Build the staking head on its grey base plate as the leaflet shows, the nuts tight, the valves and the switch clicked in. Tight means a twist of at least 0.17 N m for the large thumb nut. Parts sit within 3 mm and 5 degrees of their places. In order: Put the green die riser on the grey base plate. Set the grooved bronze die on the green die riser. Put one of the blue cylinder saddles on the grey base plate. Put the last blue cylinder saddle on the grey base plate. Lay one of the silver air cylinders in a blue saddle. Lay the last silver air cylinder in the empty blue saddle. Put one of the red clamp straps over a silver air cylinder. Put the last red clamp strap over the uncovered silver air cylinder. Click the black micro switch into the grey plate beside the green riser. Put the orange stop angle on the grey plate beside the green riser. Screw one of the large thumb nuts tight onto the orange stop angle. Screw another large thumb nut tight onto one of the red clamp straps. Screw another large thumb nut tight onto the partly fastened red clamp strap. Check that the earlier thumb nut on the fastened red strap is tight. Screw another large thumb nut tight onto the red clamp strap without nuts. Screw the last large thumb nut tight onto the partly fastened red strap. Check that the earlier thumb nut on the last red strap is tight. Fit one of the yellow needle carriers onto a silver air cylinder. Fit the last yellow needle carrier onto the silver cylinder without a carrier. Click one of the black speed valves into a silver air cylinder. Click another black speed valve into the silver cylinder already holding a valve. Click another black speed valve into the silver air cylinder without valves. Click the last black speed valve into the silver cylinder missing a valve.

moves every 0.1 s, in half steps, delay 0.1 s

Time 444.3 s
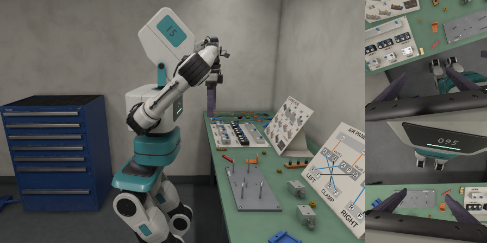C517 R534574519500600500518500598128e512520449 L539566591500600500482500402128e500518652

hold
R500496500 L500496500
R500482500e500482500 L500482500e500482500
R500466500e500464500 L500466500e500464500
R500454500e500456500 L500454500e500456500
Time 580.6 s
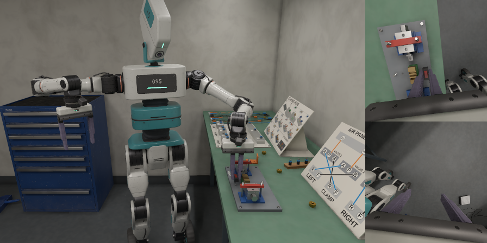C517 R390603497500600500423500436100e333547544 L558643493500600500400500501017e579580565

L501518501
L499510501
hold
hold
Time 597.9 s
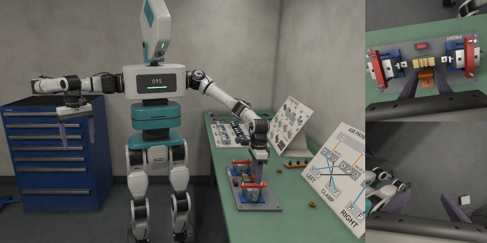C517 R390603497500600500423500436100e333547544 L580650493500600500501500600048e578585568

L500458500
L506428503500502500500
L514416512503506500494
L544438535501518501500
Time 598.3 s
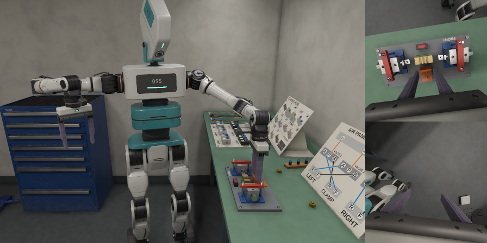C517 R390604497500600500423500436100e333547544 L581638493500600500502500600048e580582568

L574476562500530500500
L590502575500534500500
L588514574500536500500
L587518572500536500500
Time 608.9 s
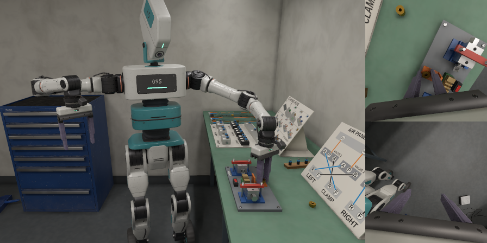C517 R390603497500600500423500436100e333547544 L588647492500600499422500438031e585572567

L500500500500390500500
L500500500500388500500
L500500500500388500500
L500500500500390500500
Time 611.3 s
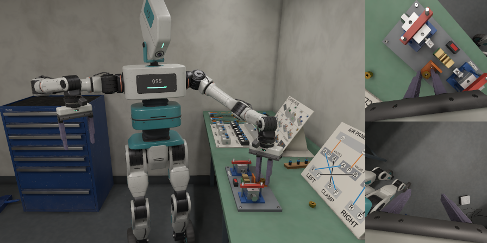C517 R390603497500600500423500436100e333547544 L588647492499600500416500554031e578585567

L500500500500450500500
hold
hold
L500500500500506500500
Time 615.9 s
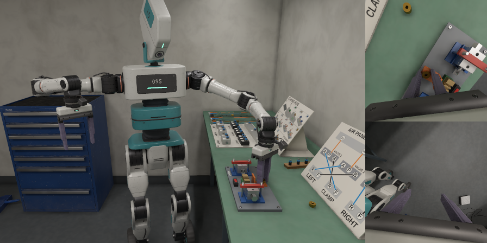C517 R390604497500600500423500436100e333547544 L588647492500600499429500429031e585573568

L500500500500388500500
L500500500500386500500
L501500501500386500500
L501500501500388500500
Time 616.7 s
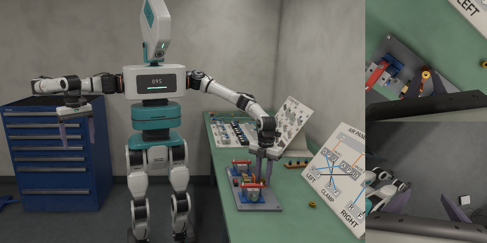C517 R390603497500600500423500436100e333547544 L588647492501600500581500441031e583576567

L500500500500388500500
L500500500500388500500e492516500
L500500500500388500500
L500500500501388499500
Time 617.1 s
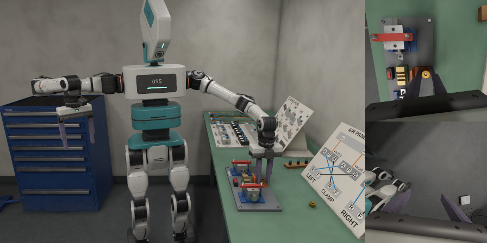C517 R390603497500600500423500436100e333547544 L588647492500600500598500522031e582578567

L500500500501388499500
L500500500500386500500
L500500500500386500500
L499500499500388500500
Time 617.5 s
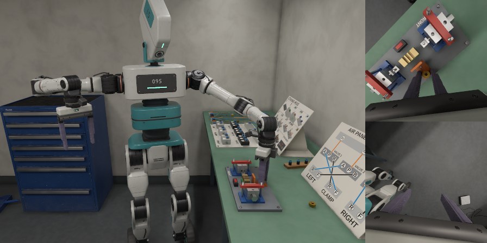C517 R390604497500600500423500436100e333547544 L588647492500600501547499588031e581580567

L497500500500388500500
L500500500501388499500
L500500500501388499500e487518498
L500500500500386500500
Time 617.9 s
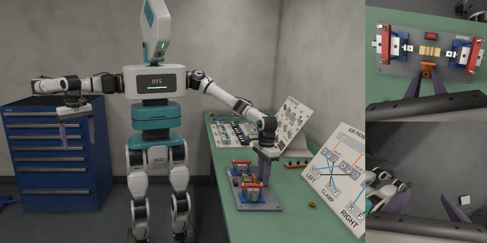C517 R390604497500600500423500436100e333547544 L588647492499600500474499597031e579583567

L500500500500394500500
L501500501500406500500
L500500500500432500483
L500500500500468500500
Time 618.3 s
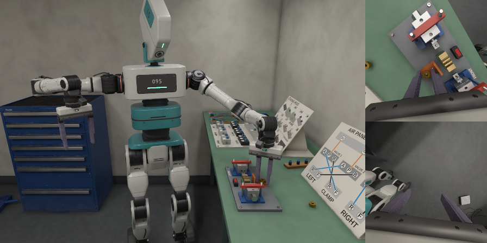C517 R390603497500600500423500436100e333547544 L588647492499600500408499540031e577586567

hold
L500500500
hold
hold
L500500500500520500500
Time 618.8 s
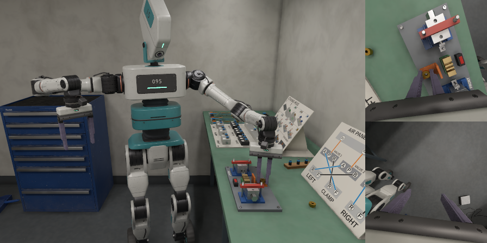C517 R390603497500600500423500436100e333547544 L588647492499600499403499526023e577587567

L500500500500554500500
L500500500500584500500
L500500500500602500500
L500500500500610500500
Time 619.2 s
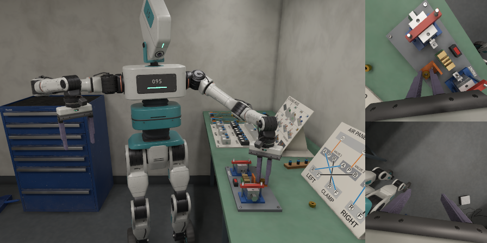C517 R390603497500600500423500436100e333547544 L588647492499600500420499559023e578585567

L500500500500612500500
L500500500500612500500
L501500499500612500500
L501500499500612500500
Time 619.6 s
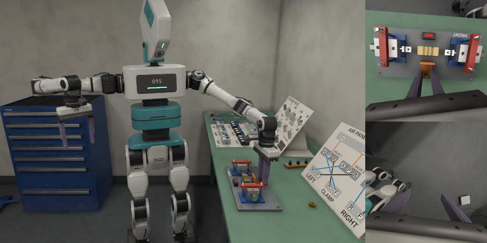C517 R390603497500600500423500436100e333547544 L588647492499600501491499600023e580582567

L501500499499612499500
L501500499499614499500
L501500499500614500500
L501500499500612500500e501496499
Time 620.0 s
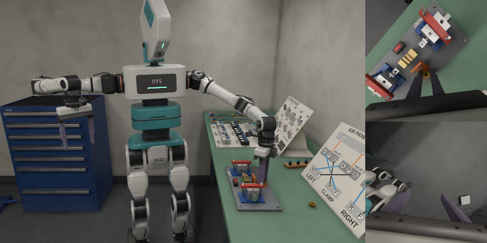C517 R390603497500600500423500436100e333547544 L588647492500600501569499572023e581579567

L501500499500612500500
L501500499500612500500
L501500499499614501500
L501500499500614500500
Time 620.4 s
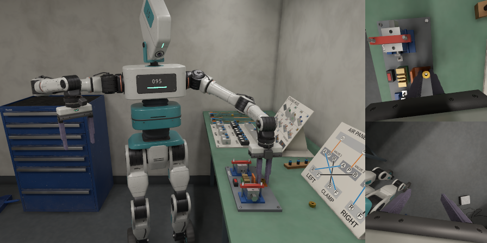C517 R390603497500600500423500436100e333547544 L588647493501600501600499495023e582577567

L501500499500612500500
L501500499500612500500
L501500499500612500500
L500500497500614500500
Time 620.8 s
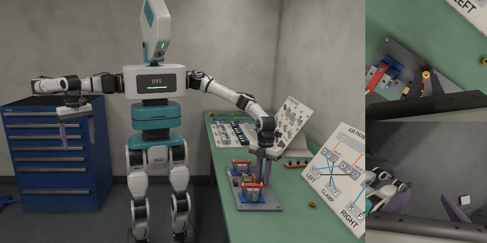C517 R390603497500600500423500436100e333547544 L588647492501600500561499421023e584575568

L500500497500614500500
L500500497500612500500
L500500500500612500500
L500500500500614500500
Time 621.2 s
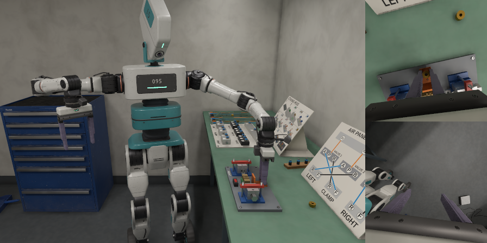C517 R390603497500600500423500436100e333547544 L588647492501600499480499402023e584573568

L499500499500614500500
L499500499500606500500
L500500500500594500500
L500500500500568500500
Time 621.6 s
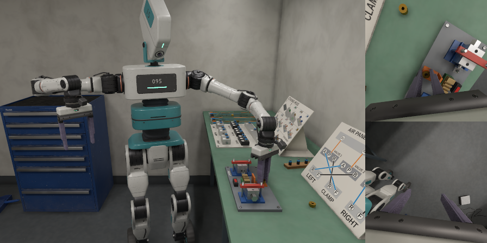C517 R390603497500600500423500436100e333547544 L588647492500600499414499449023e585572568

L500500500500532500500
hold
hold
L500500500500500500510
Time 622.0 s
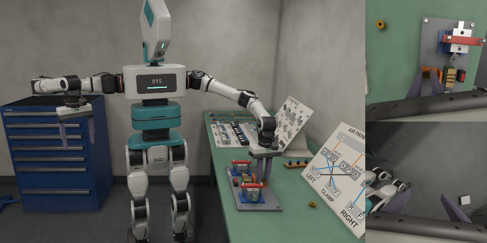C517 R390603497500600500423500436100e333547544 L588647492500600499402500478023e585571567

L500500500500500500507
hold
hold
L500500500500494500500
L500500500500464500500
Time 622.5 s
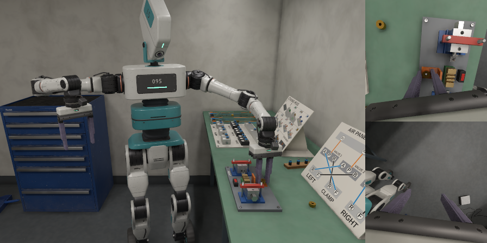C517 R390603497500600500423500436100e333547544 L588647492500600499402500478030e585571567

L500500500500430500500
L500500500500406500500
L500500500500394500500
L500500500500388500500e494516500
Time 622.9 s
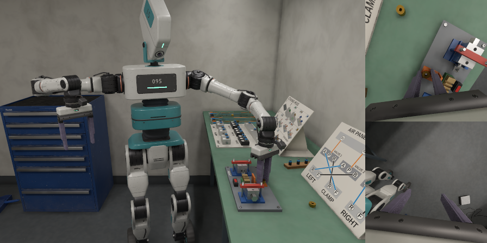C517 R390603497500600500423500436100e333547544 L588647492500600499423499437030e585572568

L500502500500388500500
L500502500500388500500
L501500501500386500500
L500498500500386500500
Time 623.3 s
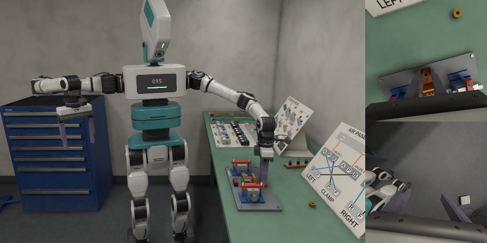C517 R390603497500600500423500436100e333547544 L588648492501600499486499401030e584574568

L500500500500388500500
L500500500500388500500
L500500500500388500500
L500500500500386500500
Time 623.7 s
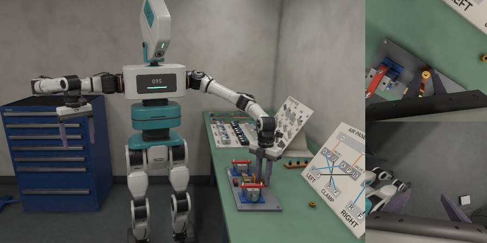C517 R390603497500600500423500436100e333547544 L588647492501600500573500432030e583576567

L500500500500386500500
L500500500499388499500
L500500500500388500500
L500500500500388500500
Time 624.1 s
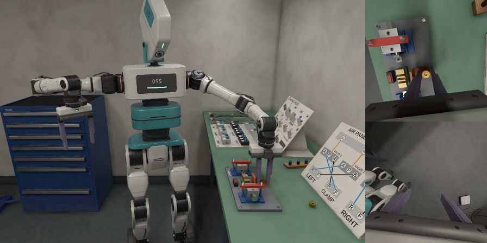C517 R390603497500600500423500436100e333547544 L588647492501600500599499512030e582578567

L500500500500388500500
L499500499500388500500
L500500500500386500500e492516500
L500500500501386499500
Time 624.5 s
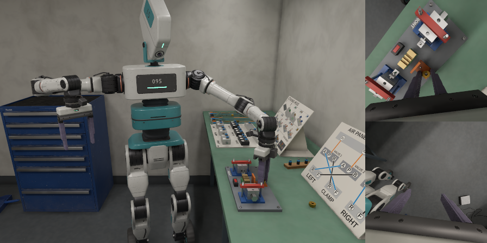C517 R390603497500600500423500436100e333547544 L588647492500600501556500583030e581579567

L500500500501388499500
L500500500500388500500
L500500500500388500500
L500500500500388500500
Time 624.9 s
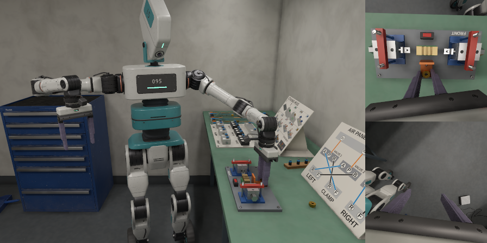C517 R390604497500600500423500436100e333547544 L588647492499600500474499597030e579583567

L499500501500390500500
L500498500500398500500
L500500500500414500483e487516495
L500502500500450500500
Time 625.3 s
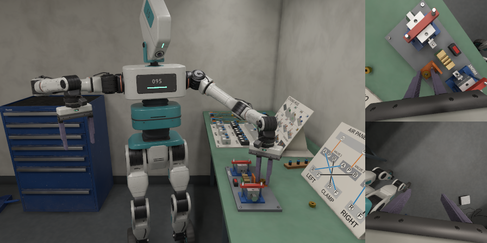C517 R390603497500600500423500436100e333547544 L588647492499600500412499547030e578585567

hold
L500500500
L500500500500506500500
L500500500500536500500
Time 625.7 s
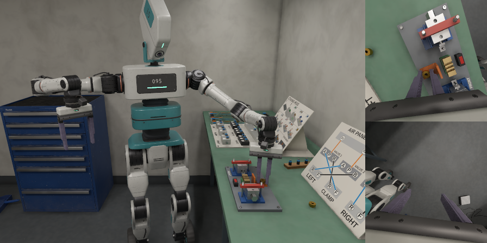C517 R390603497500600500423500436100e333547544 L588647492499600499404499526024e577587567

L500500500500570500500
L500500500500594500500
L500500500500606500500
L500500500500612500500
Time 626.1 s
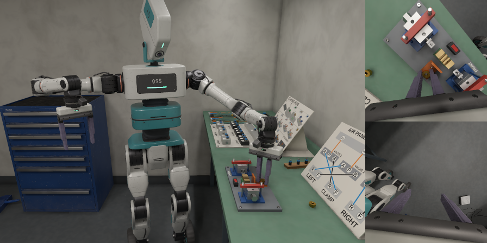C517 R390603497500600500423500436100e333547544 L588647492499600500426499567024e578585567

L500500500500614500500
L501500499500612500500
L501500499500612500500
L501500499499614499500
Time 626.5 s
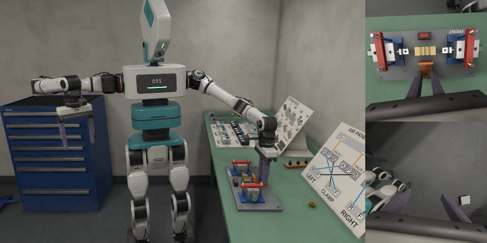C517 R390603497500600500423500436100e333547544 L588647492499600501501499600024e580581567

L501500499499614499500
L501500499500612500500
L501500499500612500500
L501500499500612500500
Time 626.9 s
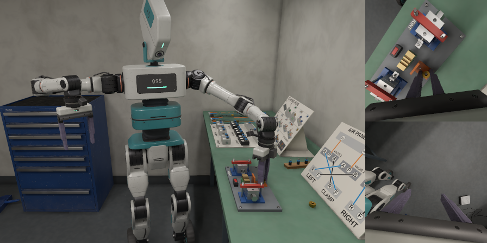C517 R390603497500600500423500436100e333547544 L588647493500600501577499564023e581579567

L501500499500612500500
L501500499499614501500
L501500499499614501500
L501500499500612500500e503498503
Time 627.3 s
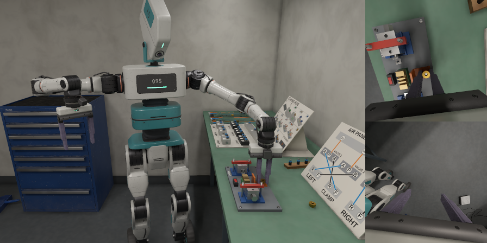C517 R390603497500600500423500436100e333547544 L588647493501600501600499495023e583576567

L500500497500612500500
L500500497500612500500
L500500497500614500500
L500500497500614500500
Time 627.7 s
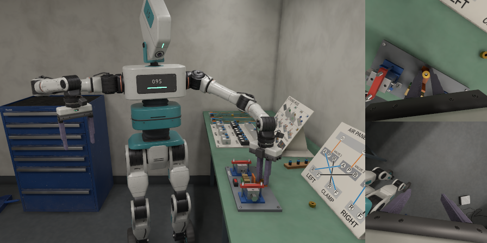C517 R390603497500600500423500436100e333547544 L588647492501600500553499415023e584575567

L500500497500612500500
L499500499500612500500
L499500499500614500500
L499500499500614500500
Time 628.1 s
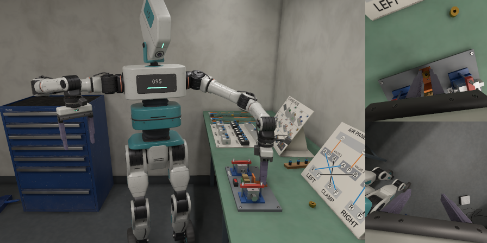C517 R390603497500600500423500436100e333547544 L588647492501600499470500405023e584573568

L499500499500610500500
L500500500500600500500
L500500500500586500500
L500500500500550500500
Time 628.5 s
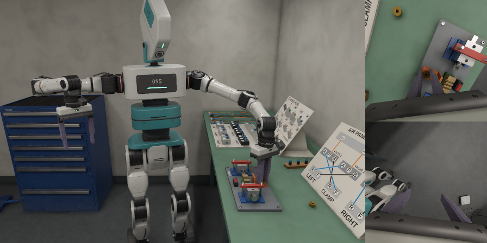C517 R390603497500600500423500436100e333547544 L588648492500600499410500457023e585572568

L500500500500516500500
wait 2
L500500500500500500510
L500500500500500500507
hold
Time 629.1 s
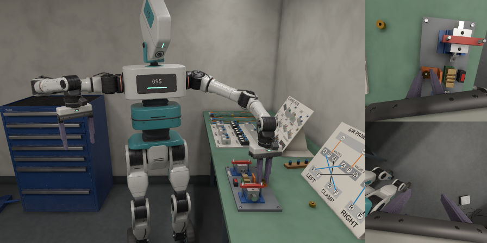C517 R390603497500600500423500436100e333547544 L588648492500600499402500478023e585571567

hold
hold
hold
L500500500500480500500
